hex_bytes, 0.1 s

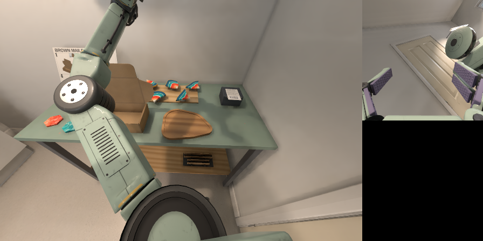R -79 -77 388, 48 -46 -74, -35 68 -65, 120. Base. Camera 514, 0 73 68, 100 0 0

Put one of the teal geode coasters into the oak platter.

86976F7A07FC9497D7000800800800
